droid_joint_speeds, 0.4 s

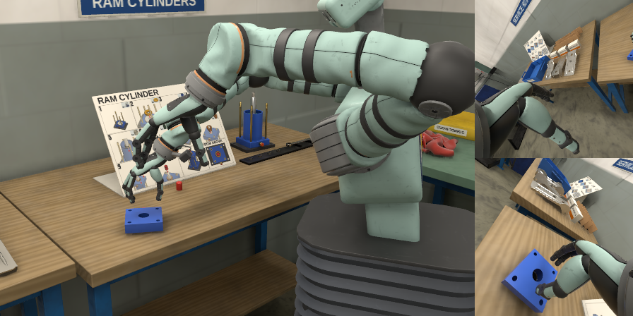R joints 109 20 -99 76 -124 54 -129, 564 121 77, 0 0 -100, 87 49 0, 50, tips 13 8 104, 18 71 106, 3 70 105. L joints 74 147 -50 132 129 -69 57, 328 437 308, 0 0 -100, -94 -35 0, 81, tips 13 10 103, 18 -89 104, 3 -90 105. Torso joints 204. Base. Camera -11 1117 576, 30 -89 -33, -95 -33 1

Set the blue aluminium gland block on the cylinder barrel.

[-0.01, 0.00, -0.01, 0.00, -0.01, -0.01, 0.01, 0.24, 0.000, -0.021, 0.000, 0.000, 0.018, -0.003, 0.000, 0.021, 0.000, 0.00, 0.00, 0.00, 0.00, 0.00, 0.00, 0.00, 0.00, 0.000, 0.000, 0.000, 0.000, 0.000, 0.000, 0.000, 0.000, 0.000, 0.000, 0.000, 0.000, 0.000]
